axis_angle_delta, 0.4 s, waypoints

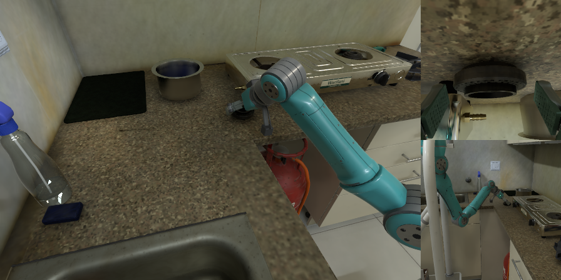R 849 339 886, 69 7 -72, -10 100 1, 90. Camera 288 578 1265, 74 -17 -64, -24 -97 -1

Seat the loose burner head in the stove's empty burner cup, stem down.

position: 0.2 0.0 -0.7; rotation: -0.88 0.07 0.48 0.6; gripper: 5.5
